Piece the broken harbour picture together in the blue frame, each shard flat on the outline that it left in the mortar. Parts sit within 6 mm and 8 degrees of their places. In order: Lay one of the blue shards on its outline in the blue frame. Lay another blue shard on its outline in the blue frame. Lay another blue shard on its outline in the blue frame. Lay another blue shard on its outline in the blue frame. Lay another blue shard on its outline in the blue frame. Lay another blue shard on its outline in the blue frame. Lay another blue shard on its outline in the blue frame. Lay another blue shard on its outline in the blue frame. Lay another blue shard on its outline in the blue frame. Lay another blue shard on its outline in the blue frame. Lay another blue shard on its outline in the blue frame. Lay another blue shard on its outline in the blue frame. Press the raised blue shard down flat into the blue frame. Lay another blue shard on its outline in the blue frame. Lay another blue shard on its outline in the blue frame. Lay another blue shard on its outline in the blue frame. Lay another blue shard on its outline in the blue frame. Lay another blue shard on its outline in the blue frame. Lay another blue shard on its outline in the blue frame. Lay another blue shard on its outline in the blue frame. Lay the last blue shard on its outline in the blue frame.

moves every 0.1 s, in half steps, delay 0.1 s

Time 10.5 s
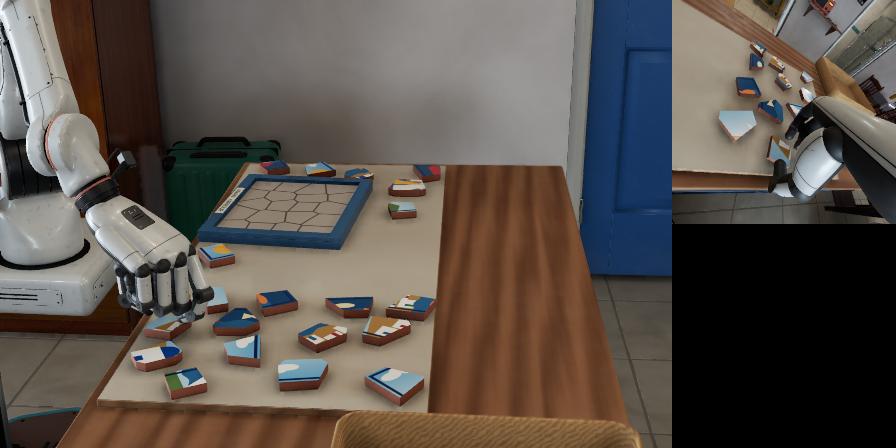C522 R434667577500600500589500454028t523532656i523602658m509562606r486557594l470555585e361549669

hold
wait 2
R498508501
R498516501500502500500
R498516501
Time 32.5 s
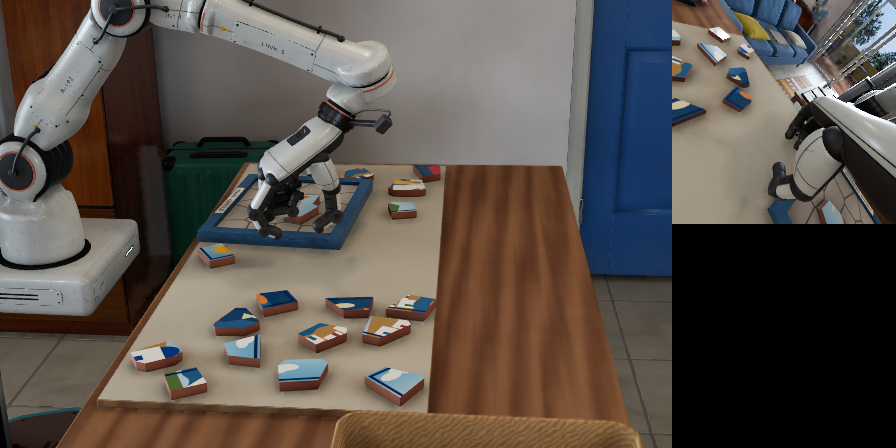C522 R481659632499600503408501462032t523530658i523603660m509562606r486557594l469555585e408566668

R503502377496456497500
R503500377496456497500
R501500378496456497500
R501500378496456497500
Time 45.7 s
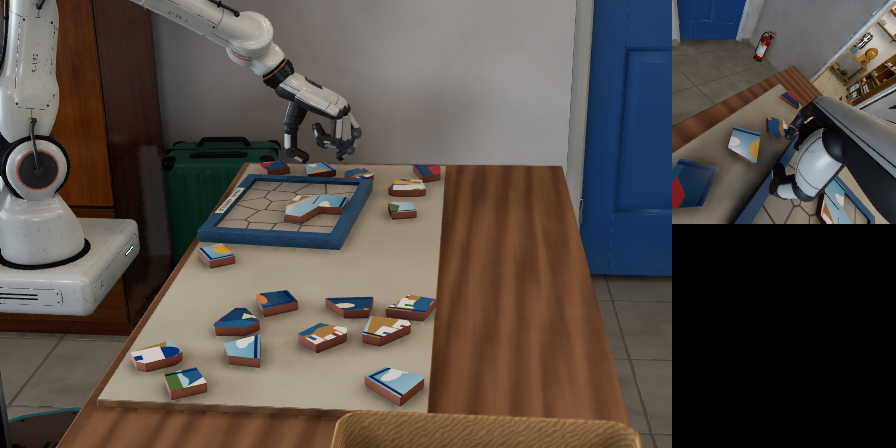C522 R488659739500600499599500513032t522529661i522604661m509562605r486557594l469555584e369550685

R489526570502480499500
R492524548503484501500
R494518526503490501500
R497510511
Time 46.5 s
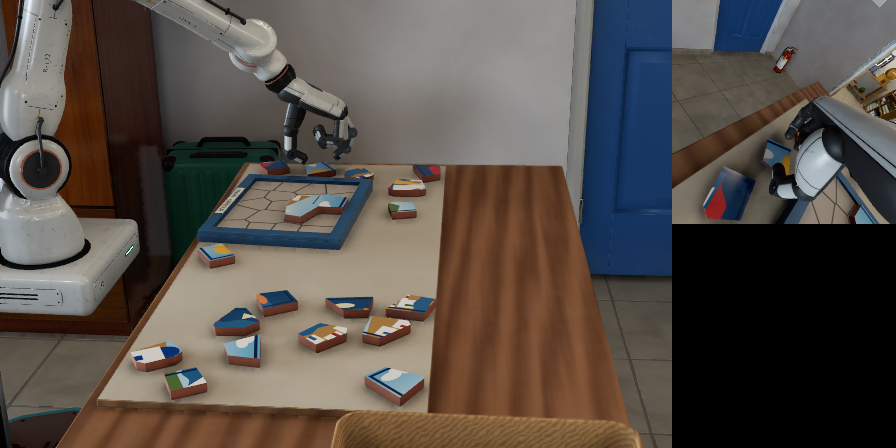C522 R486665754500600500596500528032t522529661i522604661m509562605r486558594l470556585e375551691

hold
hold
Rt500501498i500499499
hold
hold
Ri500500499
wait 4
R490508503502500499500
R485516506
R489518504
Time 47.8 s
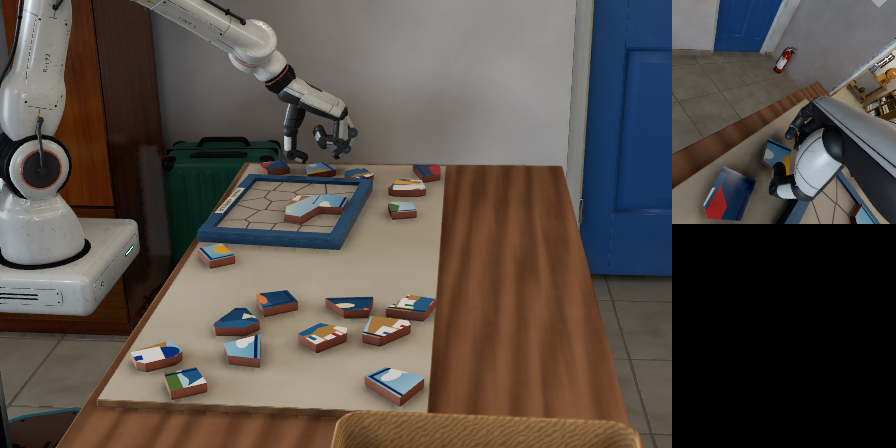C522 R486665754500600500596500527031t522530659i523603660m509562605r486558594l470556585e375551691

R494518501
R496516500
R497510499
R497504499
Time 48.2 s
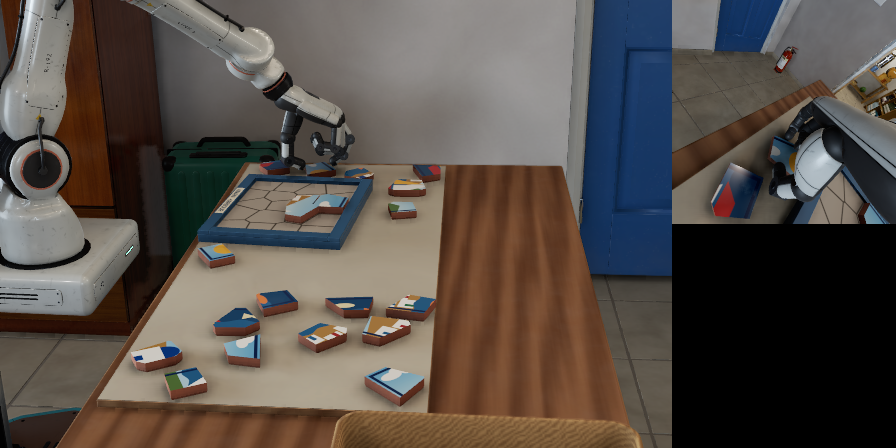C522 R485669755500600501596500527031t522530659i523603660m509562605r486558594l470556585e376552692

hold
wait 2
R495502498
hold
hold
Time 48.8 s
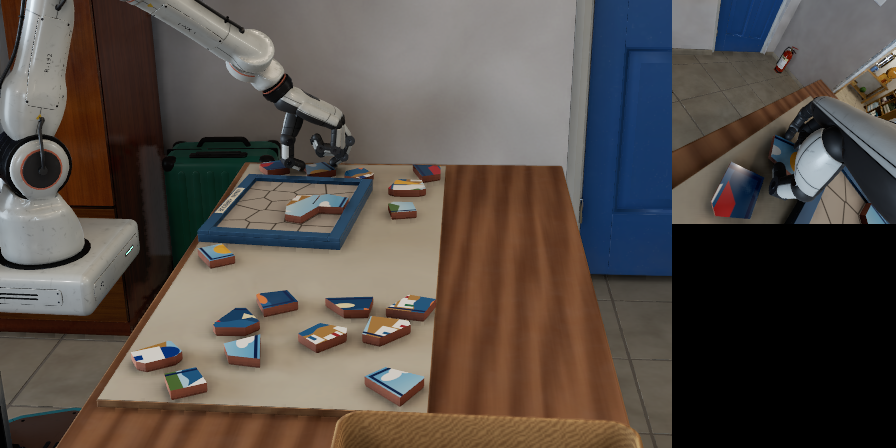C522 R485669755500600501596500527031t522530659i523603660m509562605r486558594l470556585e376552692

hold
Rt502505496i501495497
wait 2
Rt499499502i500500499
Rt499505501i501495499m500500497r500500497l500500497
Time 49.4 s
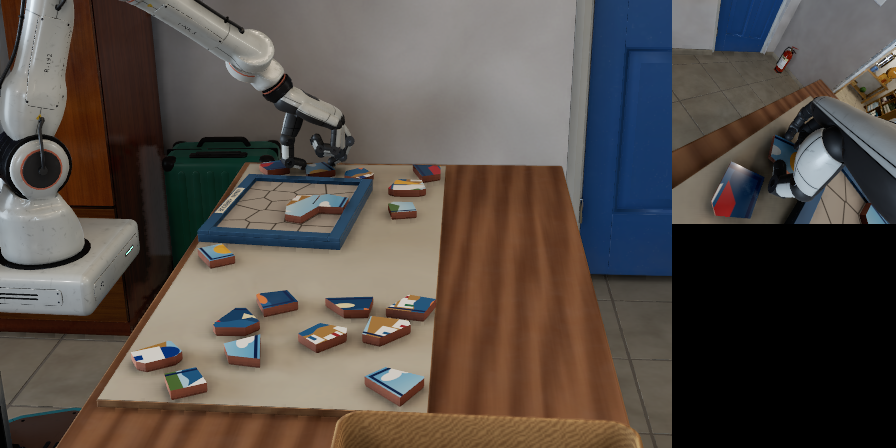C522 R485669755500600501596500527027t524533655i523600658m509562605r486558594l470556585e376552692

Rt500511499i502490497m500500495r500500496l501500496
Rt501513496i502488496r500500496
Ri502488495m500500495r500500496l501501496
Rm500500496r500500496
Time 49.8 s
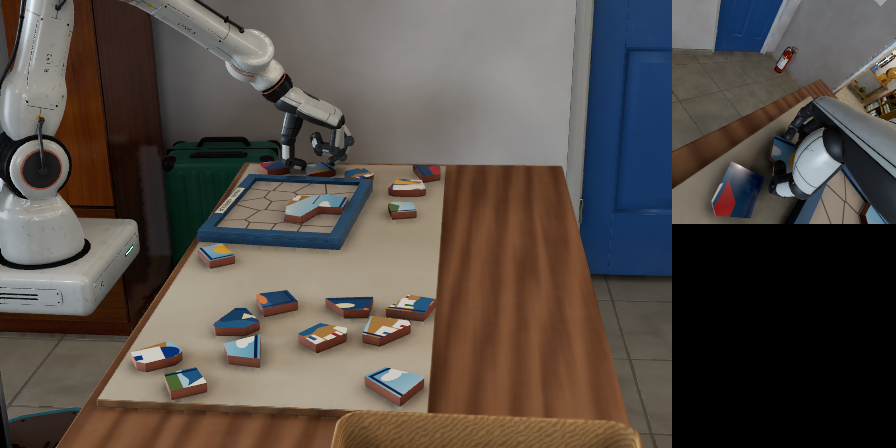C522 R485669755500600501596500527026t523533657i524600658m509562601r486557590l470556581e376552692

Rm500500496r500500496l501501497
Rm500500496r500501496l500501497
R496500500m500500496r500501496l500501497
R496496500m500500496r499501496l500501497
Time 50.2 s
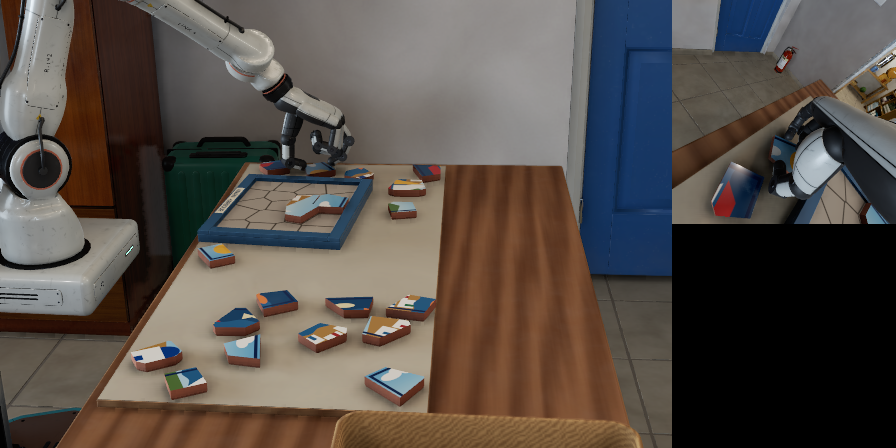C522 R485669755500600501596500527026t523533657i524600657m509562595r486558585l470557577e376552692

R496486500m500501496r499501496l500501497
R497472499
R499466489500502500500
R498464471500508500500m500501499r500502499l500501499
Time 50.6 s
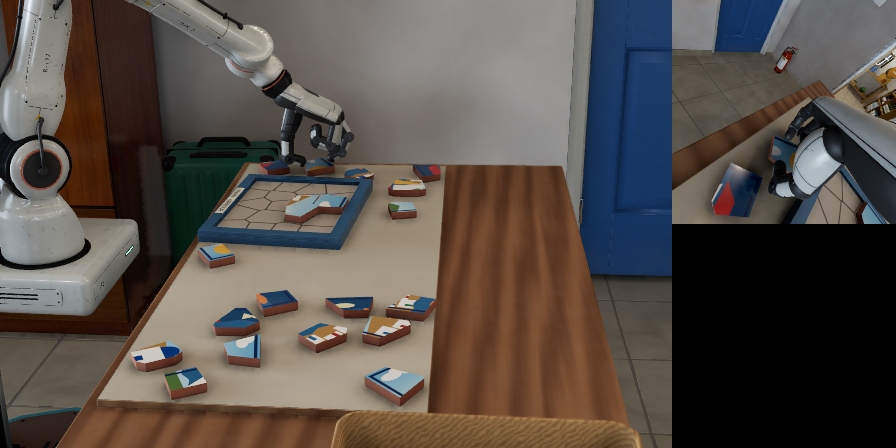C522 R484666755500600501596500528027t523533657i524600657m509563590r486559581l469559573e375551691

R501466444500516500500
R504470413500520500500
R505478394500524500500
R505486390498524501500
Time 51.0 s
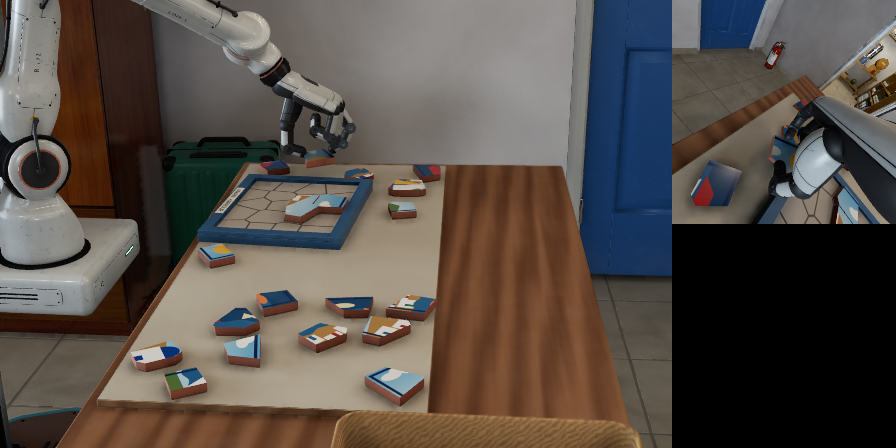C522 R486659743500600501598500518027t523533657i524600657m509564589r486560580l469560572e369550686

R506492391497524499500
R508498390497524499500
R505500390497524499500
R507500389497526499500
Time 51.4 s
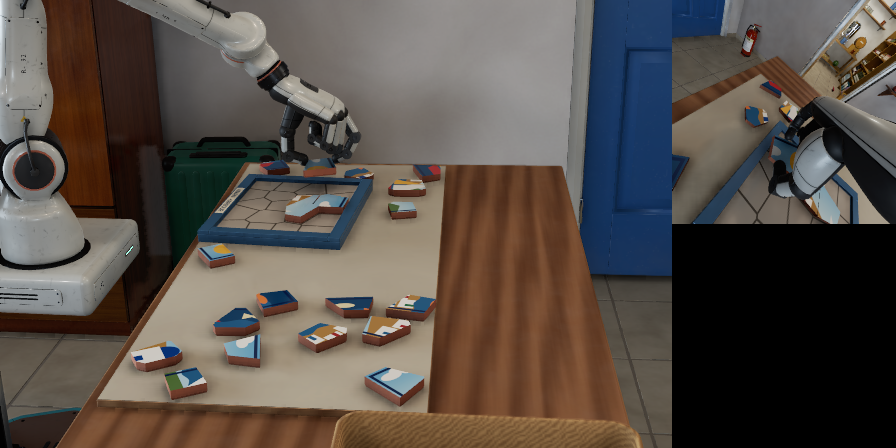C522 R488657719500600502600500499027t523533657i524600657m509564589r486560580l469560572e363549681

R507502389497526502500
R507506389497524502500
R506508396497524499500
R506512408497524499500
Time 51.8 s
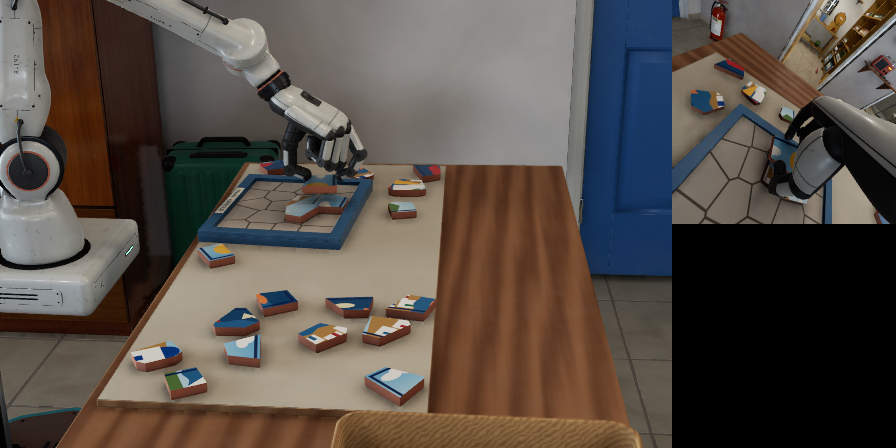C522 R490657696500600501598501481027t523533657i524600657m509564589r486560580l469560572e361549680

R503512427497522499500
R502512451496516500500
R501508472496508500500
R499504489
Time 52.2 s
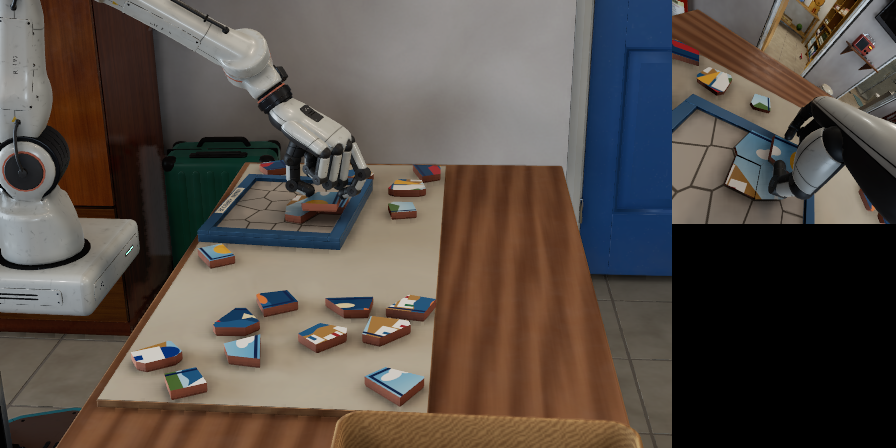C522 R491659679500600501594501466027t523533657i524600657m509564589r486560580l469560572e362549679

hold
hold
R498500501499502498500
hold
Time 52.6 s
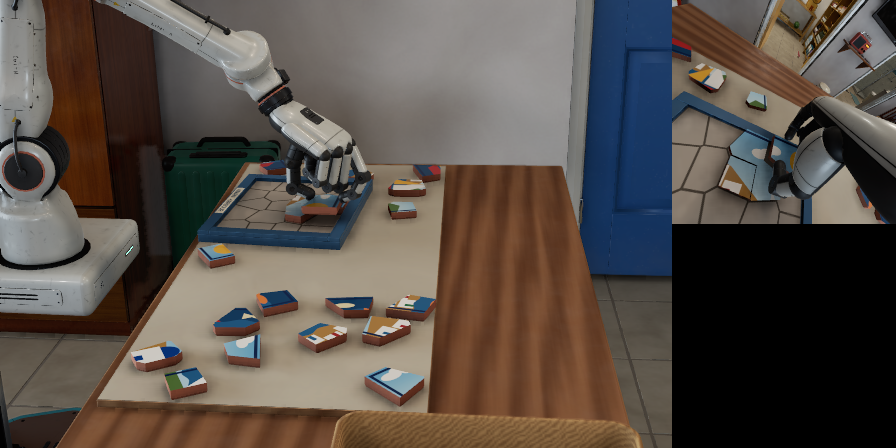C522 R491660678500600500594500465027t523533657i524600657m509564589r486560580l469560572e363549679

hold
hold
hold
Rt502513495r499501499
hold
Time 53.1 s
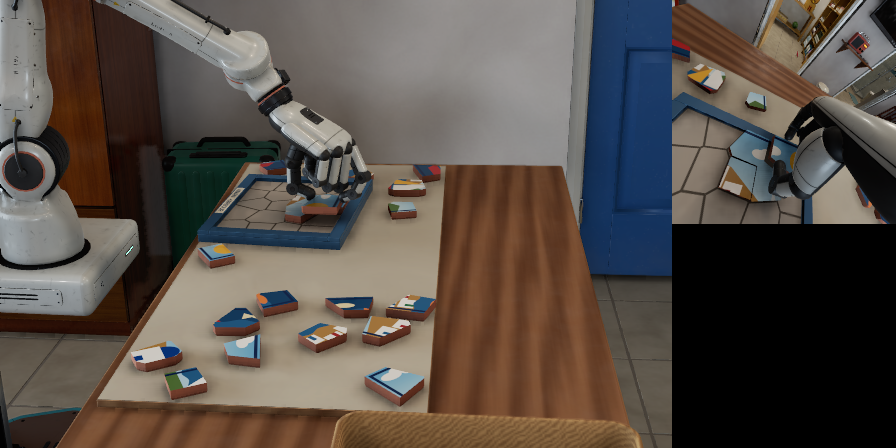C522 R492660678500600500593500464027t523533657i524600657m509564589r486560580l469560572e363549679

hold
R497504499
R496508497498502501500
R495510498
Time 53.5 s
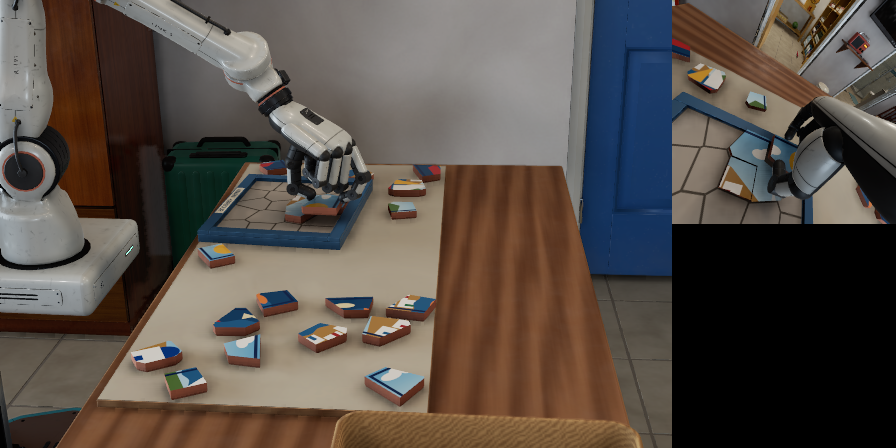C522 R492660678500600500593500464027t524533657i524600657m509564589r485561579l469560572e363549679

R496510500
R496512500
R497512502
R497510502
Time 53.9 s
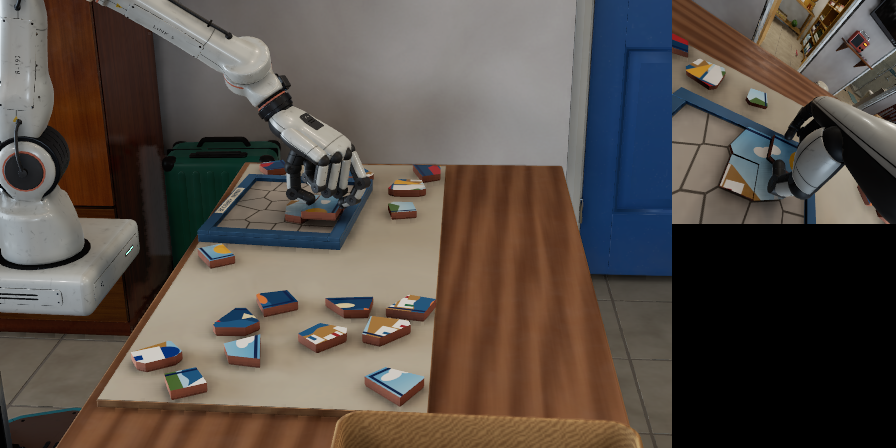C522 R491663678500600499593500464027t524533657i524600657m509564589r485561579l469560572e364549679

R497508502
R498506501
R498506501
hold
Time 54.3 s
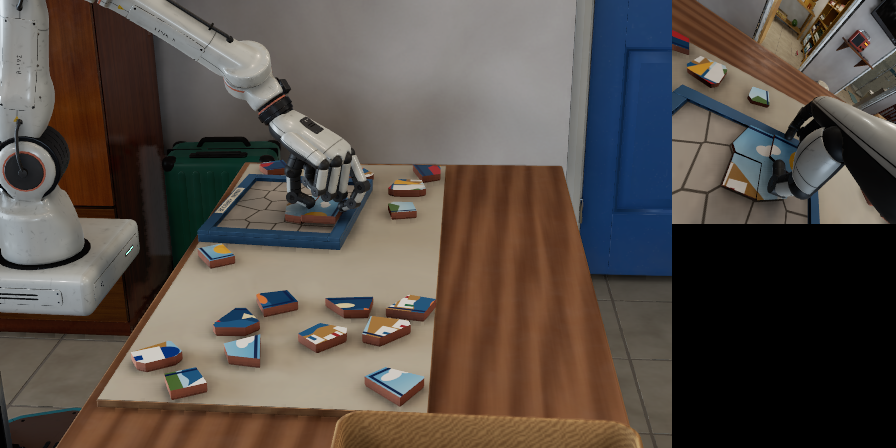C522 R491664678500600499593500464027t524533657i524600657m509564589r485561579l469560572e365549679

R497502499
hold
hold
Rt500507498i501493498
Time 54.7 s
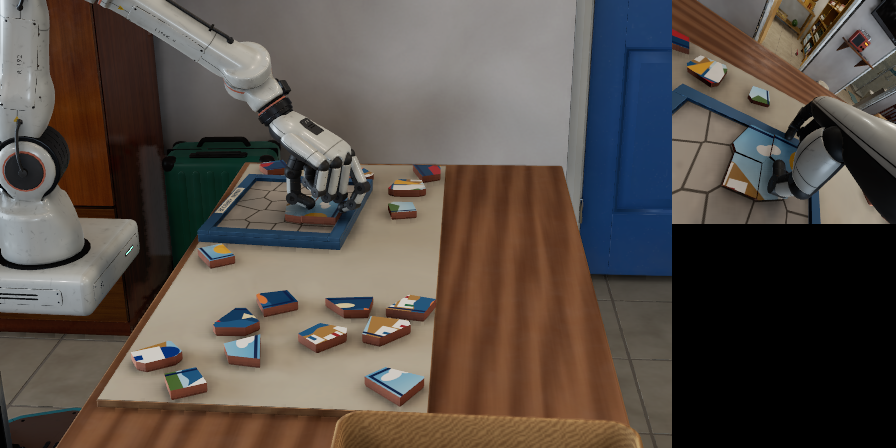C522 R491665678500600499593500464027t524533657i524600657m509564589r485561579l469560572e365549679

Rt500501500i500499500
Rt500499501i500501500
Rt499498504i500502500
Rt500498505i500503500
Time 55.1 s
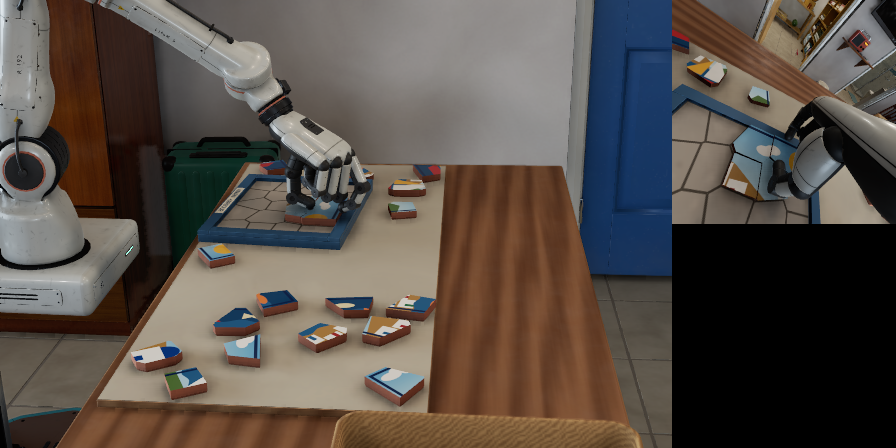C522 R491665678500600499593500464028t524533657i524600657m509564589r485561579l469560572e365549679

R496500500t502497505
R496498500
R496492500t502496503
R500486491500506500500t498497500
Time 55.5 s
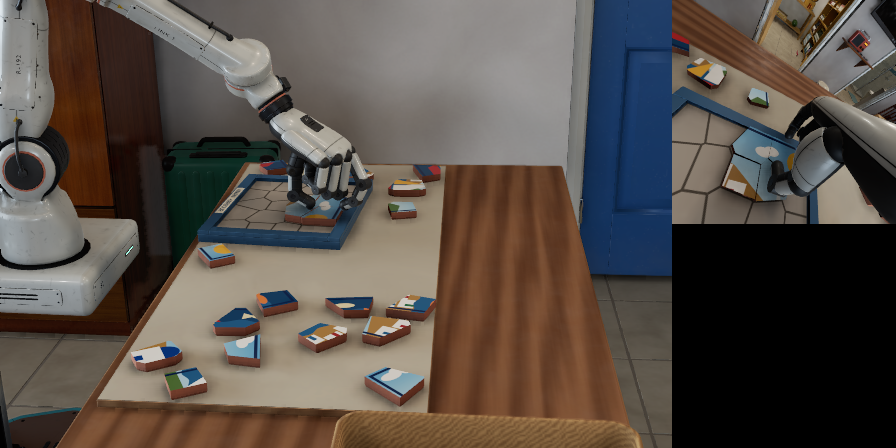C522 R491663678500600499593500464030t525531662i524603658m509564589r485561579l469560572e365549679

R508484473500518500500t495499500i499501503m500499502r500499502l500499502
R517486447500532500500t498501497m500499508r501499502l499500504
R529490416500544500500t500501496m500497510r501497508l500498505
R536492396500550500500m500499510r501498506l501497508
